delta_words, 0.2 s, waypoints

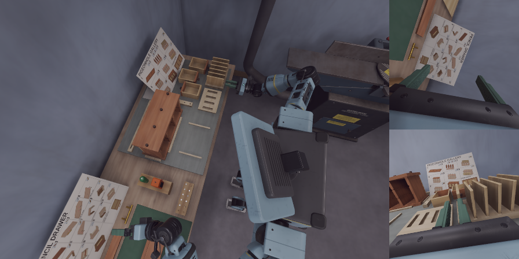R 192 1073 782, -96 -1 29, 29 0 96, 17. L -297 839 -89, -89 46 -3, -46 -89 -2, 110. Base. Camera 1182, -3 92 38, 100 3 0

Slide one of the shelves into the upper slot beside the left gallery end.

R right 4 down 13 away 10 tipaway 0 L left 1 down 1 tipaway 0 B500500500
